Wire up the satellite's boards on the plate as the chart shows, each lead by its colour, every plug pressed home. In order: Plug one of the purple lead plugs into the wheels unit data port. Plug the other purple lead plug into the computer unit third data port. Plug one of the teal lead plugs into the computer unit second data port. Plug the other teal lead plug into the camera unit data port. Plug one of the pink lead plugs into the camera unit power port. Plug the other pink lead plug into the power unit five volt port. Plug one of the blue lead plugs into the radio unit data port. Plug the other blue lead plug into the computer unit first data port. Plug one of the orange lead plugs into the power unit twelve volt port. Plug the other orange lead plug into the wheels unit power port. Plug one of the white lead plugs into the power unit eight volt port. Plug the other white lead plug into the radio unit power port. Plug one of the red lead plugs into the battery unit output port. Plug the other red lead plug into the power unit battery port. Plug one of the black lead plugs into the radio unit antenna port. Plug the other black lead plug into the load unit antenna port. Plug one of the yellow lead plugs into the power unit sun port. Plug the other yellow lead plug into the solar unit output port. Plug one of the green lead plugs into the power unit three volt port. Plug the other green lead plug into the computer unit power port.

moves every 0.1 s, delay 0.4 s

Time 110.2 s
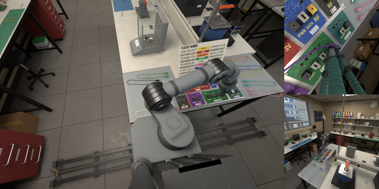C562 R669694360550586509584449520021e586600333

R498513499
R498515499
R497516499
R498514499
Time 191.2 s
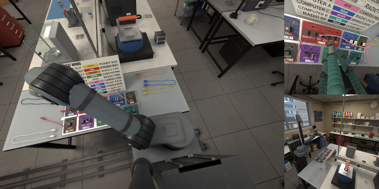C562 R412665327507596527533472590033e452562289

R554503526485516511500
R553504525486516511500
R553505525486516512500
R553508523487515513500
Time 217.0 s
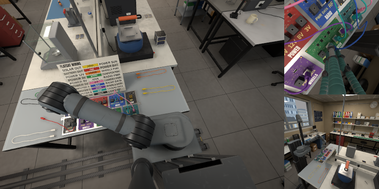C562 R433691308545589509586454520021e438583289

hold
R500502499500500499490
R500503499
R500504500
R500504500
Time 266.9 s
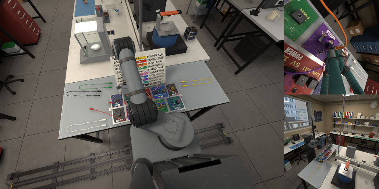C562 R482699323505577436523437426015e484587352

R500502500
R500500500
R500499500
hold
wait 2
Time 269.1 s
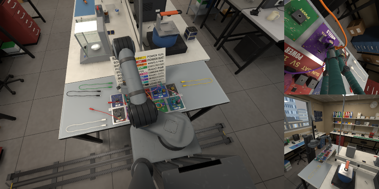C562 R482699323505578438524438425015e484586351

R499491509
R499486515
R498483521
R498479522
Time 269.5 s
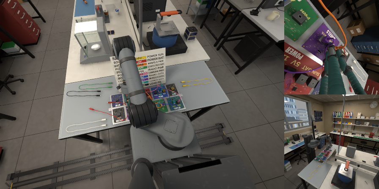C562 R482698324505578438524439425027e485585351

R498470517500499500500
R499461510501496500500
R499453508504488501500
R499451508506481502500
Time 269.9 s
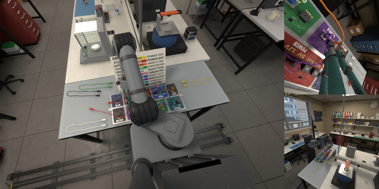C562 R481692329505578438524439425027e486582352

R498462507506477503500
R498474506506475503500
R499483505506473503500e488485470
R499488504506473504500
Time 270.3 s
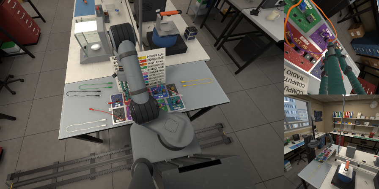C562 R481673336511581443534443425027e486570346

R499490503506474505500
R500490504505474506500
R501490505504474507500
R500491504504474507500
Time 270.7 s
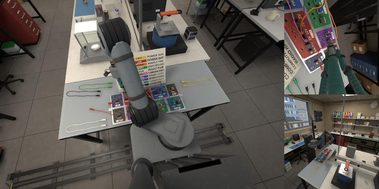C562 R480662338525588459563453438027e482558333

R500491503503474507500
R500491503503474507500
R500492504502474507500
R501493504501474507500
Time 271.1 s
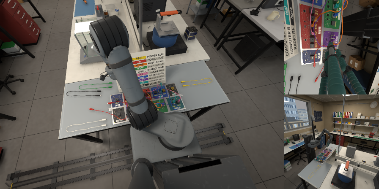C562 R480658340529593477586465464027e482552321

R501493503500474507500
R501493503499474507500
R501494503498474507500
R501495503497475507500
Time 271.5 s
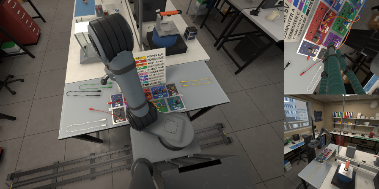C562 R480654341524597492597476501027e486546312

R501495503497478506500
R501496502498481505500
R501497501498485504500
R500498501498490503500
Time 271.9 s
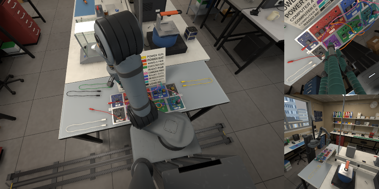C562 R481652343516599499591486539027e492542306

R500499501499495501500
R500500500
hold
hold
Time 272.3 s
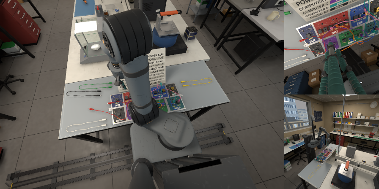C562 R481650344509600499578494562027e497540305

hold
B500505500
B500515500
B499528500
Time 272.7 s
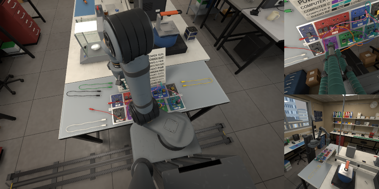C562 R481650344508600499577494564027e498540305

B498539500
B498548500
B498554500
B497560500
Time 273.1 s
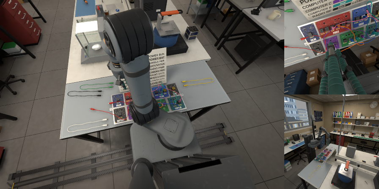C562 R481650344508600498577495564027e498540305

B497564500
B497566501
B497565501
B498563500
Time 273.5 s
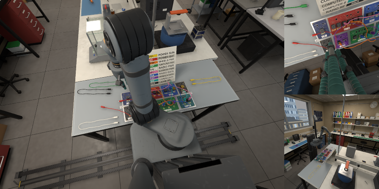C562 R481650344508600499577495564027e497540305

B498559500
B497553500
B498545500
B499536500
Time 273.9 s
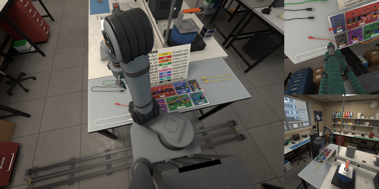C562 R481650344509600499577494564027e501540306

B499526500
B499515500
hold
hold
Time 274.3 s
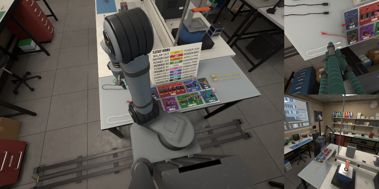C562 R481650344509600499577494564027e498540306

hold
hold
hold
hold
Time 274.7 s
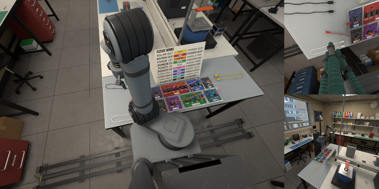C562 R481650344509600499577494564027e498540306

hold
hold
R500499501499496501500
R500498501499492502500
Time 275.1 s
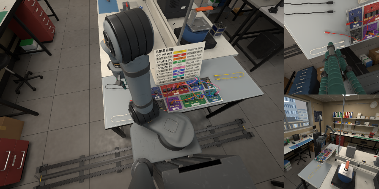C562 R481650344508600499577494564027e498540305

R501498501498488503500
R502497501497484503500
R501496502496479504500
R501496503495476504500
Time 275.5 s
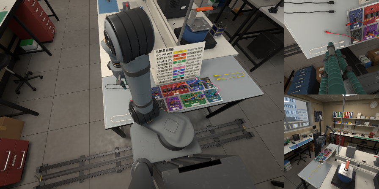C562 R481650344508600498574496567027e498540305

R501497503494475504500
R501497503493474504500
R501497502493474503500
R502497501493475502500
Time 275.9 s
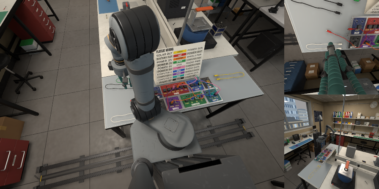C562 R481648344503600495553502584027e501539307

R502497501493475501500
R501497501493474501500
R501498500493474500500
R501498500492475500500
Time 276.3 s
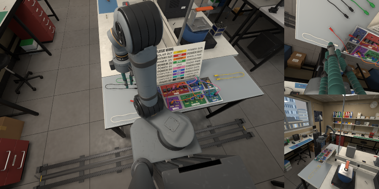C562 R482647345502599486517513598027e503540313

R502499499492475499500
R502499499493475498500
R502499498493475497500
R502500497493475496500
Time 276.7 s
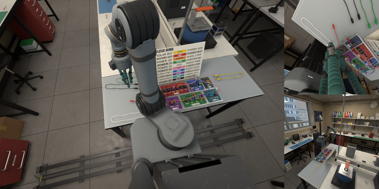C562 R483645345509597478479524595027e502541319

R502501497494475495500
R502501496494475495500
R503502495494475494500
R503502494495475494500
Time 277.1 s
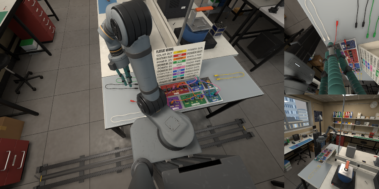C562 R483645345522594473447535577027e497544325

R503503492495475493500
R504504491496475492500
R504507489497475491500
R505508487497475491500
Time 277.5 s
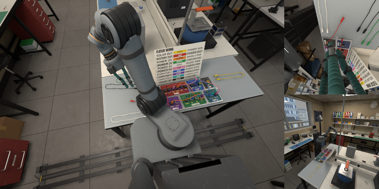C562 R485646343540589477426546549027e490547326

R505511485498476490500
R506516482499477489500
R508526479500478487500
R508536477501480486500
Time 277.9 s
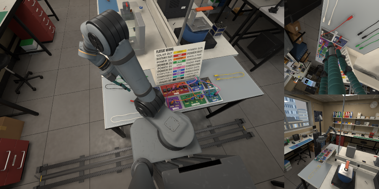C562 R486647339555583488420556520027e482549322

R507545477502486486500
R507552479503492486500
R506556482503499488500
R506556484502503490500
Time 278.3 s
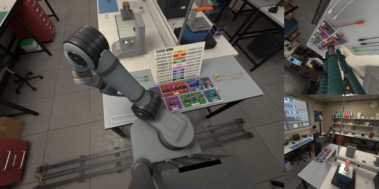C562 R490657331571570511431572489027e468554313

R507551489501503493500
R508543492501503496500
R507532496501502499500
R505523499500501500500
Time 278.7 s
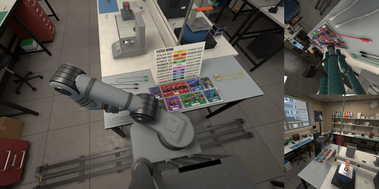C562 R493680322583552522450586487027e443580305

R503513500
R501504500
hold
hold
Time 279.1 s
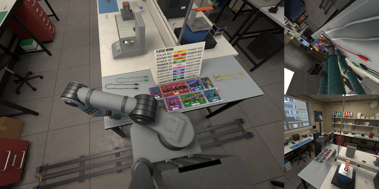C562 R495697319587545520456590491027e436605304

R512504503
R524508506500501500500
R528509507499502500500
R524509506499502501500
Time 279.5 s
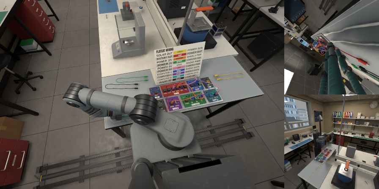C562 R496699319587545519456589490027e436608305

R517508504
R509508502
R503507501
R500505500
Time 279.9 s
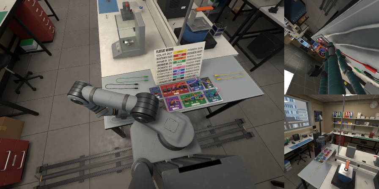C562 R505703322587545517456589491027e437610309

R499503500
hold
R500501500500500500500
hold
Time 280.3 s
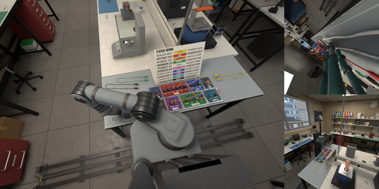C562 R509706323587546517455589491027e439614312

R500501500500500500483
R500502500
R500503500
hold
hold
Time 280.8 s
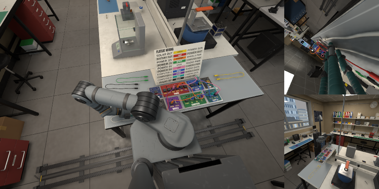C562 R509706323588545517456589491027e439615312

hold
hold
R500501500500500500504
hold
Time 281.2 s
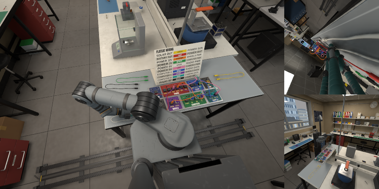C562 R509707323588545517456589491016e439615312

hold
R500491500500501501500
R501480501
R502469503499504502500
R503460506499507502500
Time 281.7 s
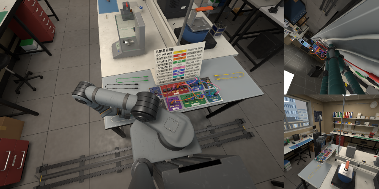C562 R509707323588545517456589491015e439615312

R507451511499513504500
R510445515500518506500
R514448518501523507500
R516455519501525507500
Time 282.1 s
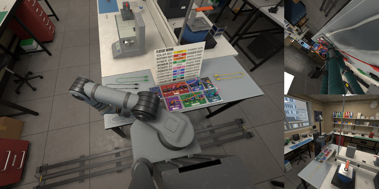C562 R509699323587547515453588492015e440606315

R517464519501526507500
R517472519502526506500
R517479519503526506500
R518485518504526506500
